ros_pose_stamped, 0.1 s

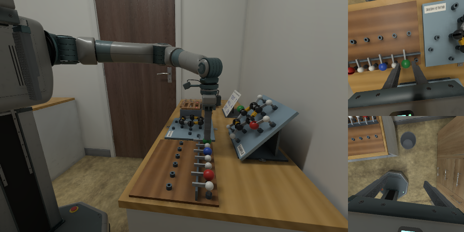R 453 -172 288, 0 0 -100, 0 -100 0, 128. L 689 342 65, 0 0 -100, -27 96 0, 40. Base. Camera 834 -285 337, -40 87 -29, 91 42 -2
right_pose: {position: {x: 0.4526, y: -0.1724, z: 0.2880}, orientation: {x: 1.000, y: 0.000, z: -0.001, w: 0.001}}
right_gripper: {position: 0.1280}
left_pose: {position: {x: 0.6895, y: 0.3422, z: 0.0653}, orientation: {x: -0.136, y: 0.991, z: -0.001, w: 0.001}}
left_gripper: {position: 0.0403}
base: {forward: 0.0000, left: 0.0000, turn_left: 0.000}

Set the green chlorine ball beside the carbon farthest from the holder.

right_pose: {position: {x: 0.4529, y: -0.1726, z: 0.2879}, orientation: {x: 1.000, y: 0.000, z: -0.001, w: 0.001}}
left_pose: {position: {x: 0.6893, y: 0.3417, z: 0.0451}, orientation: {x: -0.136, y: 0.991, z: 0.000, w: 0.001}}
base: {forward: 0.0001, left: 0.0000, turn_left: 0.000}
